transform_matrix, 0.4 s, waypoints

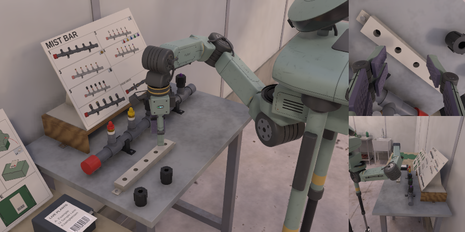R 527 196 103, 1 0 -100, -67 74 0, 57. Base. Camera -69 1019 798, 47 -71 -53, -83 -55 0
matrix: -0.745 -0.667 0.005 0.527 -0.667 0.745 0.000 0.196 -0.004 -0.003 -1.000 0.103; gripper: 0.057
base: 0.000 0.000 0.000

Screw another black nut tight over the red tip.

matrix: 0.014 -1.000 0.003 0.482 -1.000 -0.014 0.006 0.241 -0.006 -0.003 -1.000 0.088
